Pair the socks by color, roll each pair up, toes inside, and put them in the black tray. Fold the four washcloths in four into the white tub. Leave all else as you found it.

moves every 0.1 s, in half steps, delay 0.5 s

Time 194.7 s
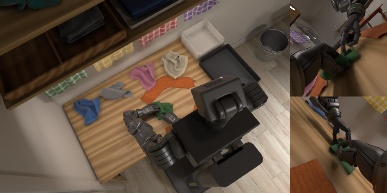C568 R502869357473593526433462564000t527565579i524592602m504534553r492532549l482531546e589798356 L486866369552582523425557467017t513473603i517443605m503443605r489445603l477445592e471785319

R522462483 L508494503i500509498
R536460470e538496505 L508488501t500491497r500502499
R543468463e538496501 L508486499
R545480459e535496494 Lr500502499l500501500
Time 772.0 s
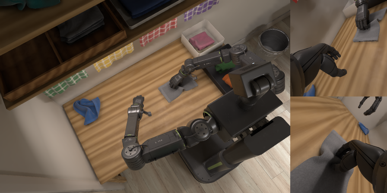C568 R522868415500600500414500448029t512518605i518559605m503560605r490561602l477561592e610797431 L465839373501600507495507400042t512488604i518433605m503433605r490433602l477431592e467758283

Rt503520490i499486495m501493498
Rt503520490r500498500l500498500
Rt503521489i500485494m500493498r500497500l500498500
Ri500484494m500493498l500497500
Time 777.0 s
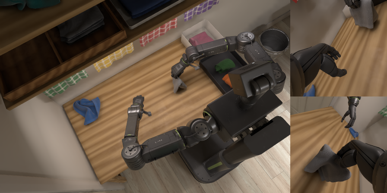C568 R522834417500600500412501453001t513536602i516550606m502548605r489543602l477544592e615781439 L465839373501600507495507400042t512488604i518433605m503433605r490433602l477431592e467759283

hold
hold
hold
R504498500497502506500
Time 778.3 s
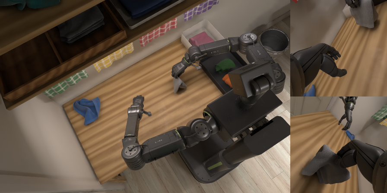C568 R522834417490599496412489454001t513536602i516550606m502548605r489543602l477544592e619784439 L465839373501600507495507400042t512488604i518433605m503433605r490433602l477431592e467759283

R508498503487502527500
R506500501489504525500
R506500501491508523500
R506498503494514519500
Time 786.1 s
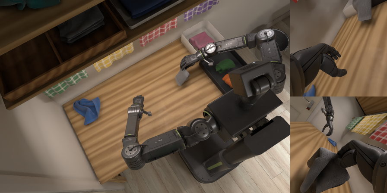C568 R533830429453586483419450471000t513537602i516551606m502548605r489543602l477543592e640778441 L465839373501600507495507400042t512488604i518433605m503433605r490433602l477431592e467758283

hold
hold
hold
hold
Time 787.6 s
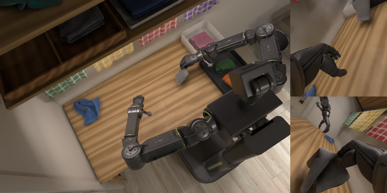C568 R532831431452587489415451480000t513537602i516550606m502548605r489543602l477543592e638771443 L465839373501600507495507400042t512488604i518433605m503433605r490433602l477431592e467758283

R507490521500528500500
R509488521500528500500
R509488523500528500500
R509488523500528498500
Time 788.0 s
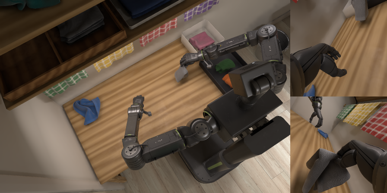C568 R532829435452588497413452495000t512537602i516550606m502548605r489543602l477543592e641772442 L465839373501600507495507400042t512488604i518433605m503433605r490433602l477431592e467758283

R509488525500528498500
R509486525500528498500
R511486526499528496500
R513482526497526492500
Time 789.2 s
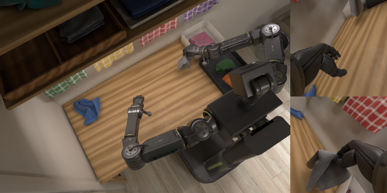C568 R536822449464592516417461539000t511537602i516550606m502549605r489543602l477543592e644770442 L465839373501600507495507400042t512488604i518433605m503433605r490433602l477431592e467758283

R533474544492524487500
R537480545492522487500t504527485r500499500l500499500
R544486550490522487500i496480491
R553488557489522489500m502490495e515476496
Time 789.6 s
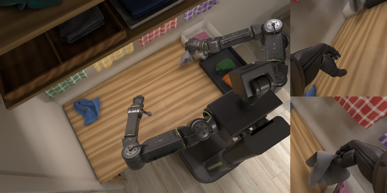C568 R540816456475596515420470552000t513536602i520549606m503548605r489543602l477543592e644763443 L465839373501600507495507400042t512488604i518433605m503433605r490433602l477431592e467758283

R559492560487522488500r500498500e519476494
R565492560489522489500t505528484
R565496560489522489500m500489495
R566498557491520491500r500499499
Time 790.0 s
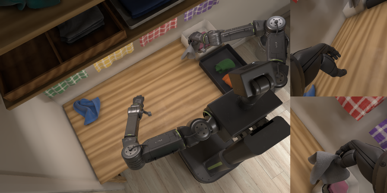C568 R546812464485598513426480564000t513536603i520548606m502548605r490542603l477543592e644757443 L465839373501600507495507400042t512488604i518433605m503433605r490433602l477431592e467758283

R566504555493518493500
R566508553493516495500i496480491
R562512550495514495500
R557514543495512495500l500499500e513500496
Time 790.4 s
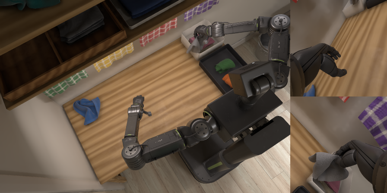C568 R556811475493599507434490575000t513536603i520548606m504548606r489541603l477543592e648753442 L465839373501600507495507400042t512488604i518433605m503433605r490433602l477431592e467759283

R546514534497510496500e508500497
R535512525496508498500e504500499
R521506513
hold
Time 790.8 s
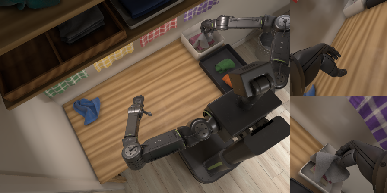C568 R567812484498600503442496582000t512536603i520548606m503548606r489541602l477543592e652753441 L465839373501600507495507400042t512488604i518433605m503433605r490433602l477431592e467759283

hold
hold
hold
hold
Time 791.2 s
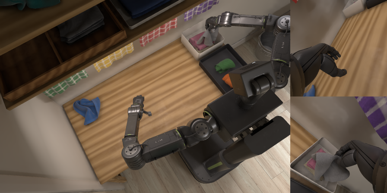C568 R575814491500600500447500585000t512536603i519548606m503548606r489541602l477542592e655754440 L465839373501600507495507400042t512488604i518433605m503433605r490433602l477431592e467758283

hold
hold
hold
hold
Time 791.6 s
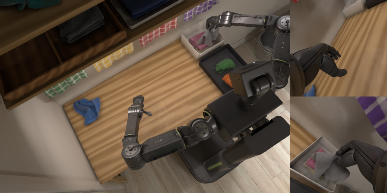C568 R575814491500600500447500585000t512536603i519548606m503548606r489541602l477542592e655754440 L465839373501600507495507400042t512488604i518433605m503433605r490433602l477431592e467758283

hold
hold
hold
hold
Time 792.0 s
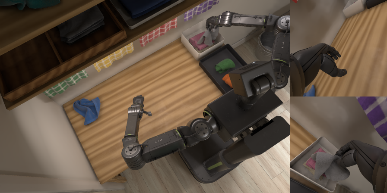C568 R575814491500600500447500585000t512536603i519548606m503548606r489541602l477542592e655754440 L465839373501600507495507400042t512488604i518433605m503433605r490433602l477431592e467758283

hold
hold
hold
hold
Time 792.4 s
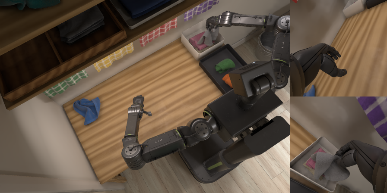C568 R575814491500600500447500585000t512536603i519548606m503548606r489541602l477542592e655754440 L465839373501600507495507400042t512488604i518433605m503433605r490433602l477431592e467758283

hold
hold
hold
R500510502
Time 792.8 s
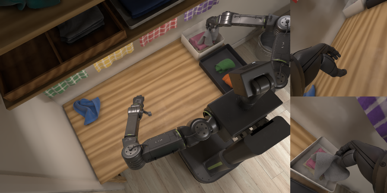C568 R575814491500600500447500585000t512536603i519548606m503548606r489541602l477542592e655754440 L465839373501600507495507400042t512488604i518433605m503433605r490433602l477431592e467758283

R500522504
R497534506
R497542506
R500544504
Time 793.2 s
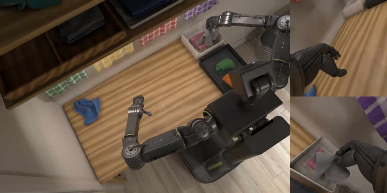C568 R575814491500600500447500585000t512536603i519548606m503548606r489541602l477542592e655754440 L465839373501600507495507400042t512488604i518433605m503433605r490433602l477431592e467758283

R502544498
R510540485
R515536474
R518536472
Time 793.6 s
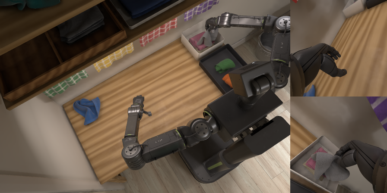C568 R575818492500600500447500585000t512536603i519548606m503548606r489541602l477542592e654755440 L465839373501600507495507400042t512488604i518433605m503433605r490433602l477431592e467758283

R513538477
R507544489e492512503
R502548498
R495542507502500500500
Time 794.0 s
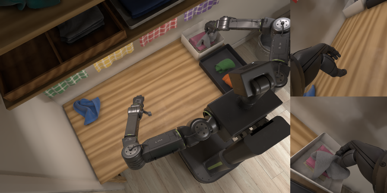C568 R575825492500600500447500585000t512536603i519548606m503548606r489541602l477542592e653758441 L465839373501600507495507400042t512488604i518433605m503433605r490433602l477431592e467758283

R492534515
R485526526504500502500
R481522536504500502500
R477522539506500503500
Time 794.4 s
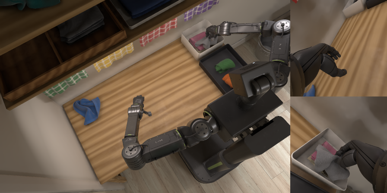C568 R577833488500600500447500585000t512536603i519548606m503548606r489541602l477542592e654761440 L465839373501600507495507400042t512488604i518433605m503433605r490433602l477431592e467758283

R477524537506500503500
R479526536506500503500
R480526534
R482526532504500502500
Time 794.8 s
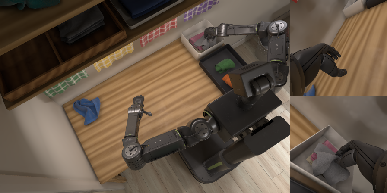C568 R575840491499600501447499585000t512536603i519548606m503548606r489541602l477542592e650764441 L465839373501600507495507400042t512488604i518433605m503433605r490433602l477431592e467759283

R482528532504502502500
R482528532504502502500
R482528532
R484528530
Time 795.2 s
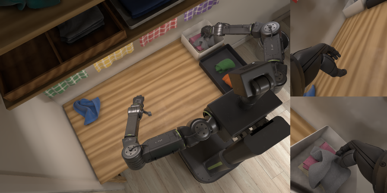C568 R571844498498600504447496585000t512536603i519548606m503548606r489541602l477542592e643767443 L465839373501600507495507400042t512488604i518433605m503433605r490433602l477431592e467759283

R484526528502500500500e444516497
R487520523e452516496
R490514517
Ri497479490
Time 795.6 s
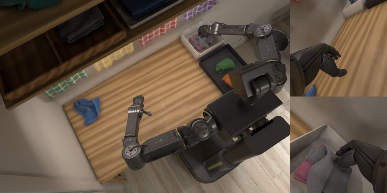C568 R567849504497600505448494585000t512536603i519548606m503548606r489541602l477542592e636771443 L465839373501600507495507400042t512488604i518433605m503433605r490433602l477431592e467759283

hold
R502502500
hold
hold
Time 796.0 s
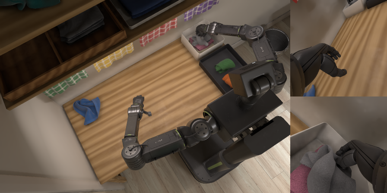C568 R564853509497600505447494585000t512536603i519548606m503548606r489541602l477542592e627774443 L465839373501600507495507400042t512488604i518433605m503433605r490433602l477431592e467758283

hold
R507490491
R510478485
R515460478498500500500
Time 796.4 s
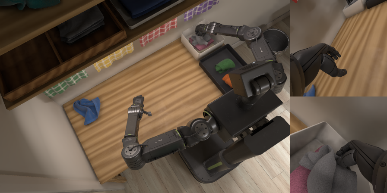C568 R563854510497600506447493585000t511536603i518548606m503548606r489541602l477542592e625776442 L465839373501600507495507400042t512488604i518433605m503433605r490433602l477431592e467758283

R520448472
R520438466496500498500
R521436464494500497500
R521436464494500497500e542452501
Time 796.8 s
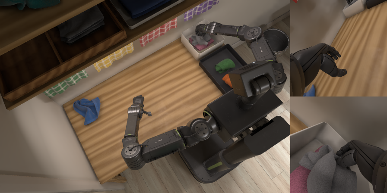C568 R563854510497600506447493585000t511536603i518548606m503548606r489541602l477542592e625775442 L465839373501600507495507400042t512488604i518433605m503433605r490433602l477431592e467758283

R520436466494500497500e540456499
R520436468494500497500e539460497
R518434470494500497500e537464495
R516428472e531464496
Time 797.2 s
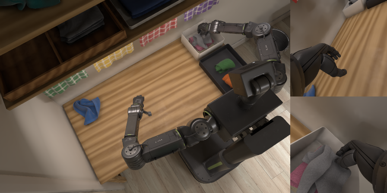C568 R566846506497600505448494585000t511536603i518548606m503548606r489541602l477542592e634770443 L465839373501600507495507400042t512488604i518433605m503433605r490433602l477431592e467758283

R513422475
R511422477
R509426479
R507440479
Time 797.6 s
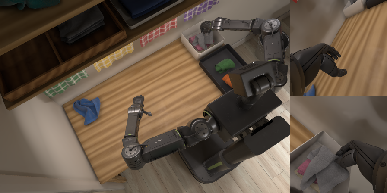C568 R570834500499600502448498585000t511536603i518548606m503548606r489541602l477542592e642762443 L465839373501600507495507400042t512488604i518433605m503433605r490433602l477431592e467758283

R505456474498498500500
R500472468
R493480459
R482486449500498500500
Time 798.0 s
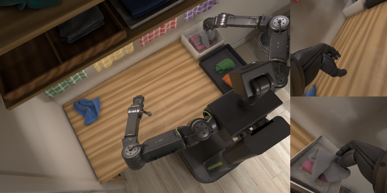C568 R572821496500600501448499585000t511536603i518548606m503548606r489541602l477542592e648756442 L465839373501600507495507400042t512488604i518433605m503433605r490433602l477431592e467758283

R473488442500496500500e494488501
R464490435
R460490431
R457494428498496500500
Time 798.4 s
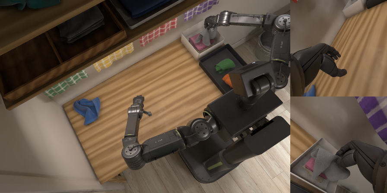C568 R572813491500600500447500585000t511536603i518548606m503548606r489541602l477542592e652752441 L465839373501600507495507400042t512488604i518433605m503433605r490433602l477431592e467758283

R455494426
R455496424
R457494426500498500500
R461496429500496500500e461494509
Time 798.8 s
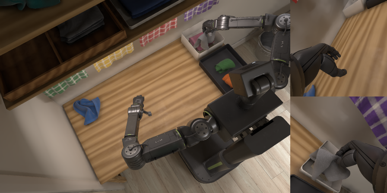C568 R567812481500600501445499584000t511536603i518548606m503548606r489541602l477542592e652751441 L465839373501600507495507400042t512488604i518433605m503433605r490433602l477431592e467758283

R466498431e463492507
R468500434e463494507
R470504434e461498507
R470504434500498500500
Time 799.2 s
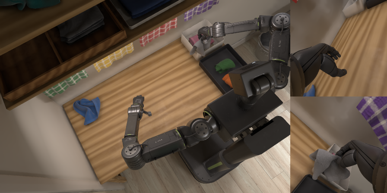C568 R560811468500600500444500583000t511536603i518548606m503548606r489541602l477542592e648750442 L465839373501600507495507400042t512488604i518433605m503433605r490433602l477431592e467758283

R472508432
R472510432
R472512432498498500500e447492504
R474512432e441480501
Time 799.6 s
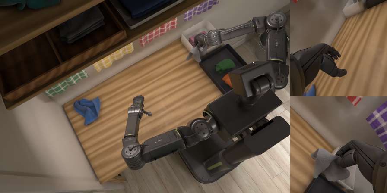C568 R553811456500600500443500582000t511536603i518548606m503548606r489541602l477542592e642749443 L465839373501600507495507400042t512488604i518433605m503433605r490433602l477431592e467758283

R474514432e436470498
R476516435500498500500e434474496
R476518435e432476494
R476518437500498500500e433476492
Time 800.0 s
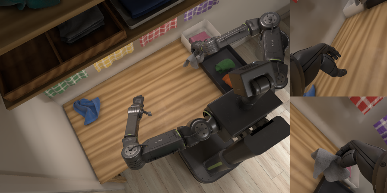C568 R548812444500600500442500582000t511536603i518548606m503548606r489541602l477542592e634750444 L465839373501600507495507400042t512488604i518433605m503433605r490433602l477431592e467758283

R477520439e429476487
R479522441500498500500e431480485
R481526441e432490483
R481530443e428492479
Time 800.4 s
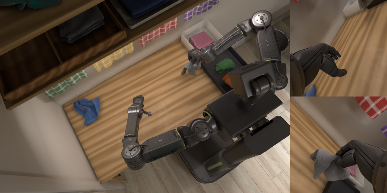C568 R543815433500600500441500581000t512536603i518548606m503548606r489541602l477542592e624746444 L465839373501600507495507400042t512488604i518433605m503433605r490433602l477431592e467758283

R482538447e430500479
R486542452e436514480
R487542458
R492536467
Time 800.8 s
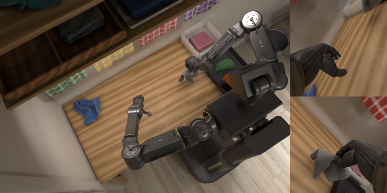C568 R539819422500600500440500580000t512536603i518548606m503548606r489541602l477542592e611742442 L465839373501600507495507400042t512488604i518433605m503433605r490433602l477431592e467758283

R495526475
R498516486
R501506492
hold
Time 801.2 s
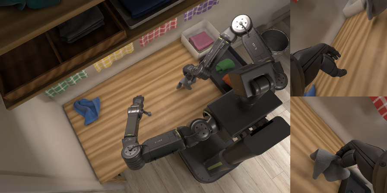C568 R536826413501600500440500580000t512536603i518548606m503548606r489541602l477542592e599742438 L465839373501600507495507400042t512488604i518433605m503433605r490433602l477431592e467758283

hold
hold
hold
hold
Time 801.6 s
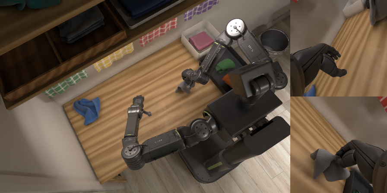C568 R534831409501600500440500580000t512536603i518548606m503548606r489541602l477542592e594747436 L465839373501600507495507400042t512488604i518433605m503433605r490433602l477431592e467758283

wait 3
R502510500
R500520502
R495532505
R493538511
R487538521e490524497
R482534530500502502500e492520497
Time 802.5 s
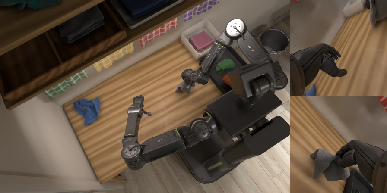C568 R534830409500600500440500580000t512536603i518548606m503548606r489541602l477542592e594747436 L465839373501600507495507400042t512488604i518433605m503433605r490433602l477431592e467758283

R477530535e492518497
R477528537500504502500e502532502 Le500502502
R477526537502502502500e508546503
R477526539504502502500e508544503
